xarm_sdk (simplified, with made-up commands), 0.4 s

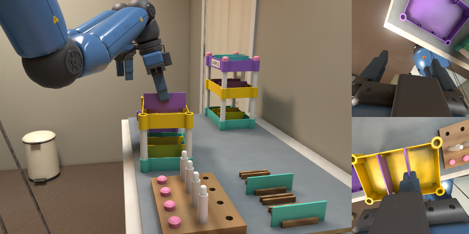R 480 45 211, 24 -10 -97, -39 -92 0, 3. L 487 412 217, 0 0 -100, 0 -100 0, 94. Base. Camera 138 -688 394, 44 85 -29, 89 -46 0
right.set_servo_cartesian([480.4, 44.9, 210.5, -180.0, -14.8, -22.8])
right.set_gripper_position(25)
left.set_servo_cartesian([487.4, 412.4, 216.8, 180.0, 0.0, 0.0])
left.set_gripper_position(850)
base.move(0.0, 0.0, 0.0)

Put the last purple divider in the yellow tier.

right.set_servo_cartesian([480.2, 44.6, 185.2, -180.0, -14.8, -22.8])
right.set_gripper_position(0)
left.set_servo_cartesian([487.4, 412.2, 216.9, 180.0, 0.0, 0.0])
